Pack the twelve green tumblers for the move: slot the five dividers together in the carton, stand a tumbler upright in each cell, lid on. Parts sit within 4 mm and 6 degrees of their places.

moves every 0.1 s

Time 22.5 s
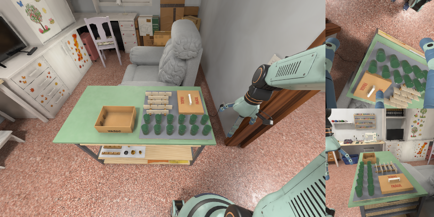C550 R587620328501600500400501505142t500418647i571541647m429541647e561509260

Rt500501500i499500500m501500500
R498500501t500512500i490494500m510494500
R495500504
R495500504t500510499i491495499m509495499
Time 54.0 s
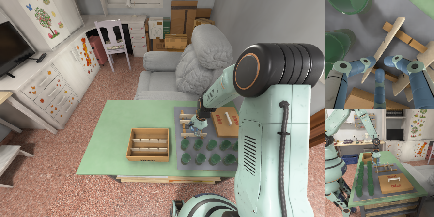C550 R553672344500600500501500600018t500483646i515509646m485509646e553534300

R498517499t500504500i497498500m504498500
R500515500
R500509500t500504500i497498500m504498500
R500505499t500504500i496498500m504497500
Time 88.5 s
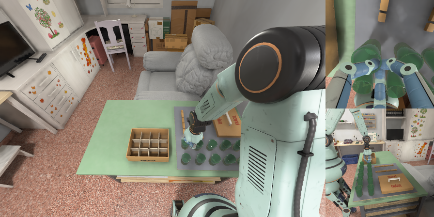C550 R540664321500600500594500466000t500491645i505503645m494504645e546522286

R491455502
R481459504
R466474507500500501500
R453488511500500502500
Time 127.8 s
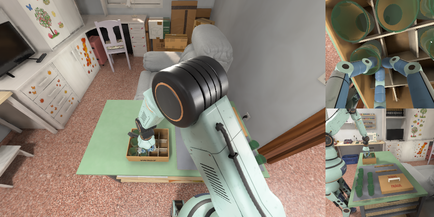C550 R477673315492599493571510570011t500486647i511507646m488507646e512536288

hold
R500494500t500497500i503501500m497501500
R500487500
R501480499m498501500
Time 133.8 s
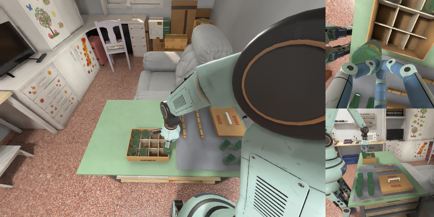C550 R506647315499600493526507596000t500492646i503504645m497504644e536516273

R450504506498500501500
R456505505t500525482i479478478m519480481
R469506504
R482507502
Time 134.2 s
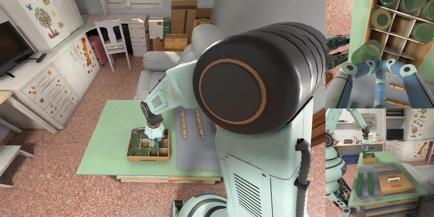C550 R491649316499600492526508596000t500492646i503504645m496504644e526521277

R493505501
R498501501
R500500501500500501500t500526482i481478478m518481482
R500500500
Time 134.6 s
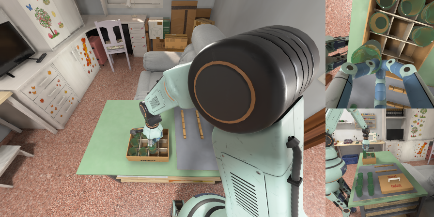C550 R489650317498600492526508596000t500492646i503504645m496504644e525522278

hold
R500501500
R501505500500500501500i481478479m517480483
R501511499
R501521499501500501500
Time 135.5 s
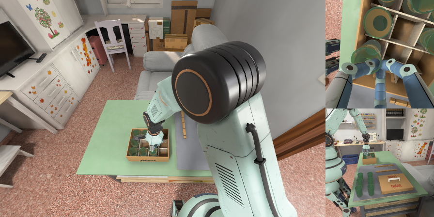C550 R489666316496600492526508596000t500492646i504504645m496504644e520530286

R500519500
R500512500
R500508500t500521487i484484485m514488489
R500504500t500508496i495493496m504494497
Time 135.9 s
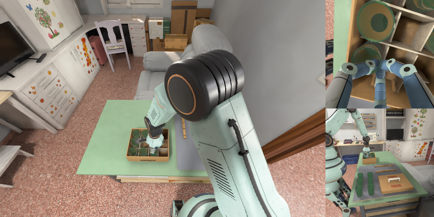C550 R489673317496600493526508596000t500492646i504504645m496504644e517534289

Rt500499500i501500500m499500500
Rt500497500i503501500m497501500
Rt500496500i504502500m497502500
hold
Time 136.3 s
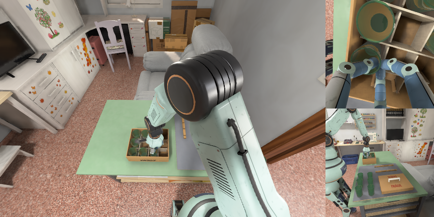C550 R489673316496600493526508596003t500488646i506505645m494505645e517534290

hold
Ri503501501m497501501
Rt500499500i504501501m496501501
Rm496501501
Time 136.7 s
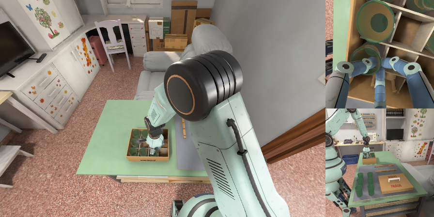C550 R489673316496600493526508596010t500486646i510507646m490507646e517534290

hold
Ri502500500m498500501
hold
R500499500t500497500i503501500m497501500
R500494500
R500487500m498501500
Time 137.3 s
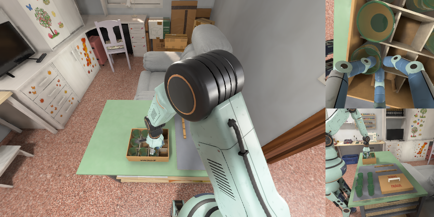C550 R489672316496600493526508596016t500484646i514508646m487508646e518533289

R502479500
R506474501
R521479502500498500500
R537487504501495500500
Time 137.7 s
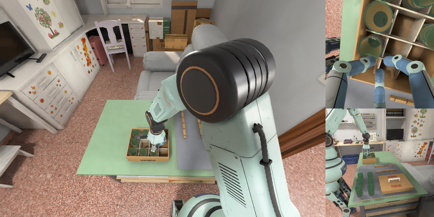C550 R494663317496600493525508597018t500483646i515508646m486508646e523527284

R547494506501493500500
R552498506501492499500
R553499506501492499500
R553500506501492499500
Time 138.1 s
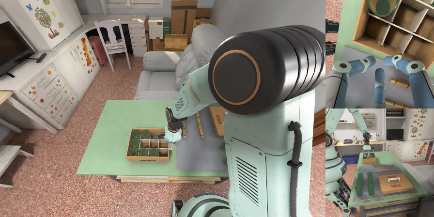C550 R515661319496600494514506599018t500483646i515508646m486508646e535523284

R554500507502492499500
R555500507502492499500
R555500506501492499500
R553501506501492499500
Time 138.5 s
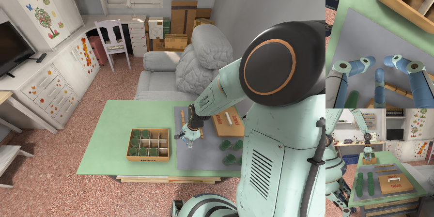C550 R539661322497600496502504600018t500483646i515508646m486508646e547521285

R554501507502492498500
R554500507502493498500
R554500506501493499500
R554501506501492499500
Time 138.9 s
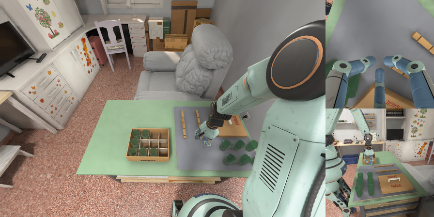C550 R562661325498600497490502599018t500483646i515508646m486508646e559522286

R554501507502490499500
R554501507502489498500
R549503506502492498500
R542504505501495499500
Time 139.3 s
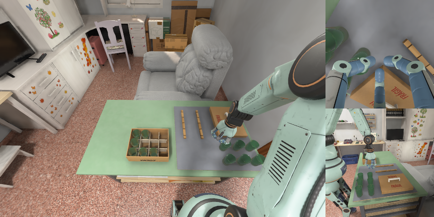C550 R583661327499600499477500597018t500483646i515508646m486508646e570524286

R530506504
R518507503
R507504502
hold
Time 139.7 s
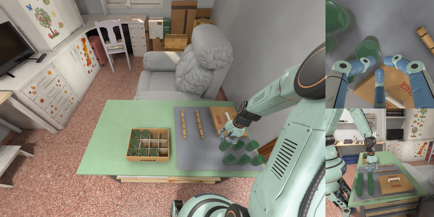C550 R594664328499600500474500597018t500483646i515508646m486508646e575527288

hold
R500503499
R501507498
R501513499
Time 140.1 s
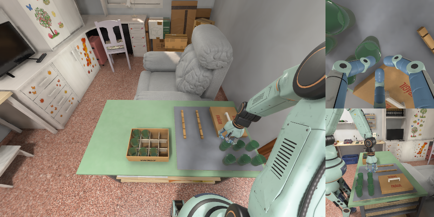C550 R594665328500600500474500597018t500483646i515508646m486508646e576528289

R501516500t500505500i496498500m504498500
R500514499
R500509498t500505500m504498500
Rt500505500i496498500m504498500
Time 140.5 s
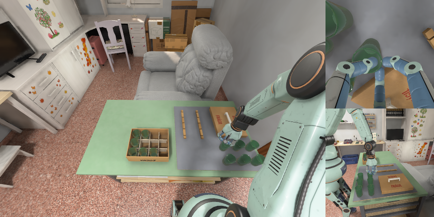C550 R595671328500600500474500597009t500488646i511506646m489506646e577531292

R500501500t500505500i496498500m504498500
Rt500505500i496498500m504497500
Rt500504498i495497497m506496497
Rt500514492i483489488m517489488
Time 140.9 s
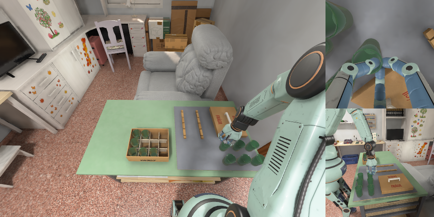C550 R595671328500600500474500597004t500491647i509506647m492505647e577531293

Rt500522484i473484477m527484476
R500499500t500525482i472482474m527483475
R500494500t500524483i473483476m525483477
R500486500t500523484m524483478
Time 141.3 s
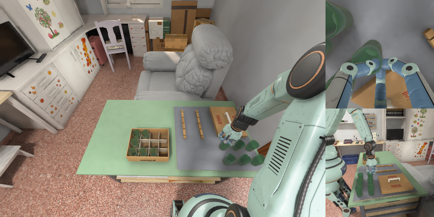C550 R595670328500600500474500597000t500493645i507505645m496505645e577531292

R500473500
R499462500m524482478
R494457499
R486459498
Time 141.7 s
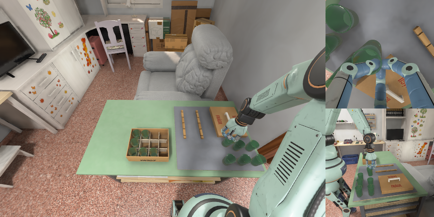C550 R594655328500600500475500597000t500493645i506505645m496505645e572522282

R470471497499500500500
R456485495498500500500i474482477m523482478
R450495495
R448499494498500500500
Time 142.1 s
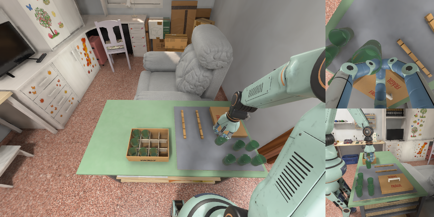C550 R577647326501600499475501597000t500493645i507505645m496505645e563516275

R448500494498500500500
R448500494498500500500
R448500493
R448500494498500501500
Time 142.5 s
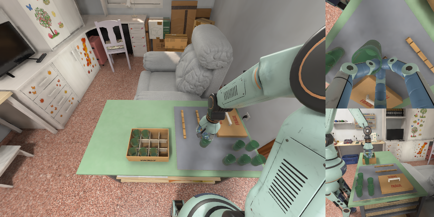C550 R557647323502600497475504597000t500493645i507505645m496505645e553515274

R447500494i475481476m522481478
R448501494499500501500
R447500494498500500500
R448500495
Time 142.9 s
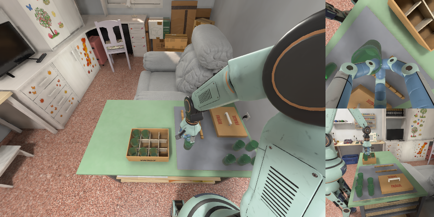C550 R531647320503600494475506597000t500492646i507504645m495504644e544515274

R448501495498500501500
R447502494498500501500
R452503494498500501500t501524483i475482477m522481479
R458505495
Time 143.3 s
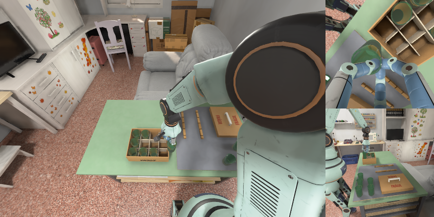C550 R509647318503600492474508596000t500492646i507504645m495504644e534518275

R471506497
R483506499
R493504500t501524483i475481477m521481480
R499502500500500500500
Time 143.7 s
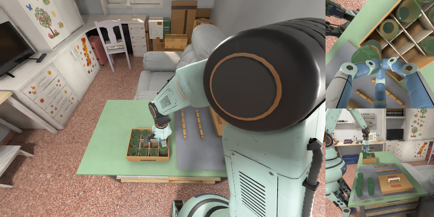C550 R500650317502600492474508596000t500492646i507504645m495504644e529520277

hold
R500500500
R500500500
R500505500
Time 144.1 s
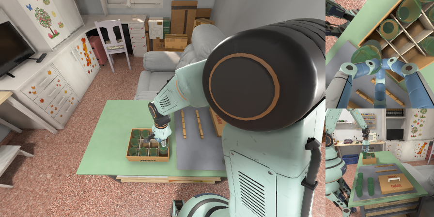C550 R500650317502600492474508596000t500492646i507504645m495504645e529520277

R500511500500500501500
R500521500501500501500t501525483i476481478m520481481
R500530499
R500534499
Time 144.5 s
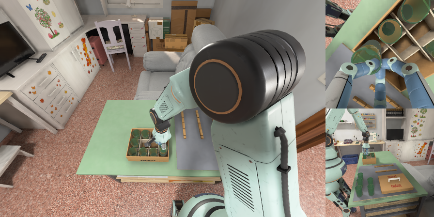C550 R500659316501600493474508596000t500492646i507504645m495504645e526524282

R500533500
R500526500
R500519500
R500512500t501525482m519480481
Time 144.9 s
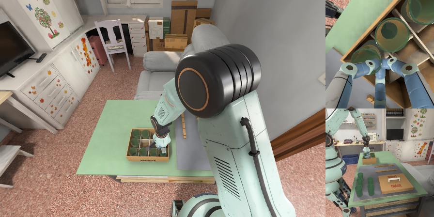C550 R500672316501600493474508596000t500492646i507504645m495504645e522531289

R500508500t501519488i481486485m515485487
R500504500t500507496i493495495m505494496
Rt500499500i501500500m499501500
Rt500497500i503501500m497502500
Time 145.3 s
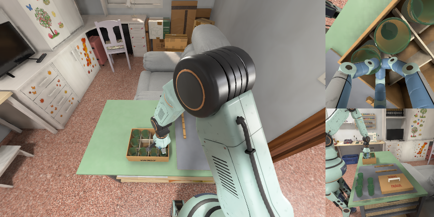C550 R500673317501600493474507596001t500490646i508505645m494505645e521532290

Ri502501500
hold
hold
hold
R500493500t500496500i503502501m496502501
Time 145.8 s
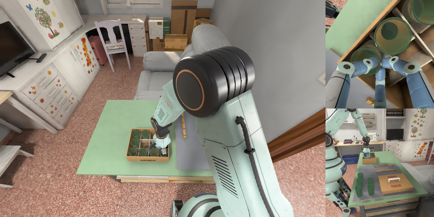C550 R500673316501600493474507596006t500488646i509506645m492506645e521533290

R501486500i504502501m494502501
R502478499t500496500i504502501m495502501
R506474499t500498501m496501501
R519478498501496500500
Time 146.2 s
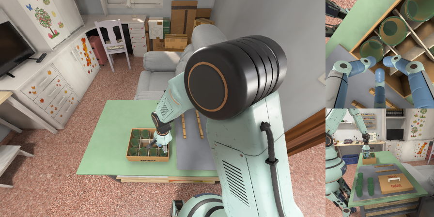C550 R502663316501600493474507596016t500484646i514508646m486508646e525527285

R533488495501492500500
R544494494501489501500i501501500
R551498493501486501500
R555499493501485500500
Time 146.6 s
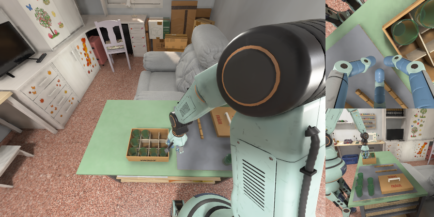C550 R522661313501600495456505590017t500483647i514508646m486508646e535521282

R555499493501486500500
R554500493501487500500
R555501493501486500500
R555500493501486500500
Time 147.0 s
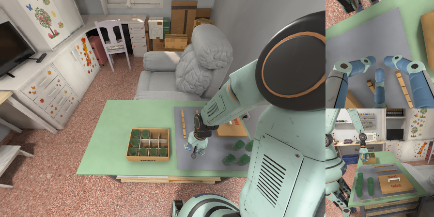C550 R546661310500600497438503579018t500483647i515509646m486508646e548518280

R556500493501486499500
R555500492501486499500
R554500493502486500500
R550500494502484500500
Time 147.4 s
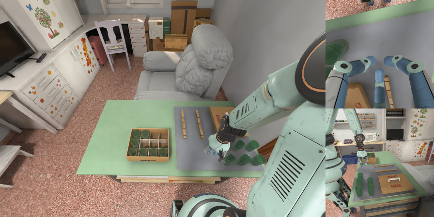C550 R570661307500600499423500564018t500483647i515509646m486508646e561517278

R545501494501483500500
R541503495501488499500
R538505496501493499500
R529506497
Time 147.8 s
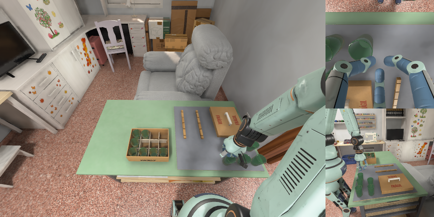C550 R586662305499600500414499550018t500483647i515509646m486508646e571518277

R518507498
hold
R501501500
R500500500
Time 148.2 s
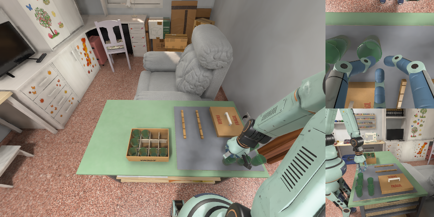C550 R590663304500600500414500550018t500483647i515509646m486508646e574520278

hold
R500501500
R500503500
R499507500
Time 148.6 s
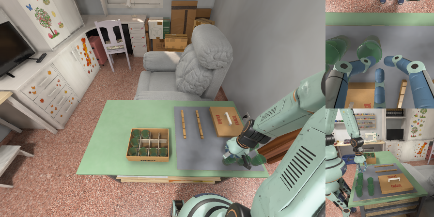C550 R590665304500600500414500550018t500483647i515509646m486508646e574520279

R499513500
R500516499t500506499i496498500m504498500
R501514499
R501509499t500505500i496498500
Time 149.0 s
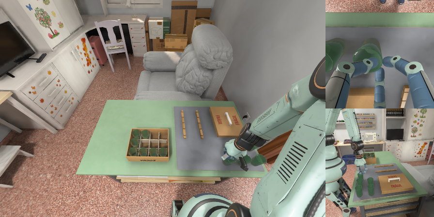C550 R590670304500600500414500550011t500488646i512507646m488507646e577524284

R500504499t500504500i496497500m504498500
R500501500t500504500i496497500m504498500
Rt500505500i496497500m504498500
Rt500504498i495497497m505497497
